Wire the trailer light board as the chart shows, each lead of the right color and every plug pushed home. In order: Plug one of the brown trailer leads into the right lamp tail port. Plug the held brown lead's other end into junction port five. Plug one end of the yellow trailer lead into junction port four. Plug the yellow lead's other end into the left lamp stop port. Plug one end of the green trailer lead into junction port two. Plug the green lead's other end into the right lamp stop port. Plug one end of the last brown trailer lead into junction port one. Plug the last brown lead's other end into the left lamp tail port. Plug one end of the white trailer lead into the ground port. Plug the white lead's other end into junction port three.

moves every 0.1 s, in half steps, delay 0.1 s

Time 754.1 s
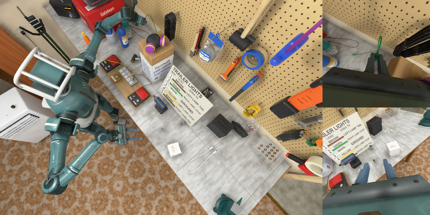C571 R465747289581557515518500402040e373711223 L472717490546571553581491442011e393727481

R503500505498496498500 L447364491545502471500
R505502509497494493500 L443364487543506475500
R506502513497490493500 L443366478540510476500e494480499
R507502517497488491500 L442370470540514476500
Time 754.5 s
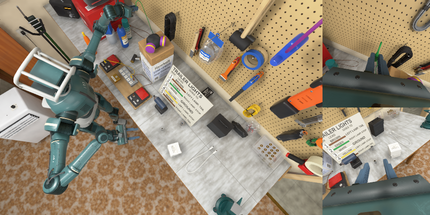C571 R466748291582555518522498403040e374712223 L460688487560539569577493437011e392725481

R509504522496488489500 L445378463536518480500
R510506524496486489500 L453390454529520482500
R512506528496484489500 L461402441523524485500
R513508533496482487500 L469414428518528491500
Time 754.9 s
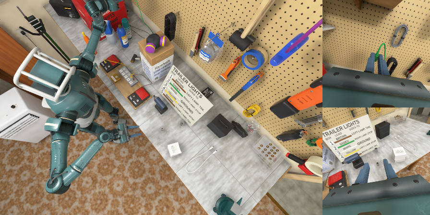C571 R468749296583550525532493406040e376713223 L448662478574512566566499425011e392720480

R512512536494480485500e521506506 L479432416511532496500
R512516538494480485500e523510506 L490444403506536501500
R509520542496480485500e527518507 L499458392503540507500e515442470
R509524546496478485500e530530505 L507470386500540510500
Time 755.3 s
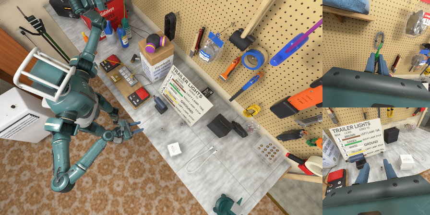C571 R471752304584542535544485412040e381715224 L444648458589507545545504411011e396709475

R504530547496480487500e532544503 L512480378498540514500
R500538549498480488500e532556505 L519490373499540516500
R497544546498482489500e528570505 L525500370501538516500
R495548546497484491500e526580504 L527506371501536516500
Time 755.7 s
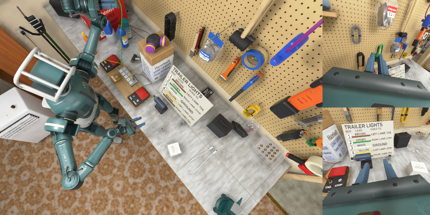C571 R472759315581535547556478420040e388723226 L447644431597517517516508402011e401697467

R491552543499486494500e515594507 L527512375502532514500e523466461
R486556538501486494500e503610509 L528516377502528511500e518470462
R481560531501488496500e490614511 L530520381505524507500e525478458
R479560527500492500500e483608515 L531524384505520505500e532480455
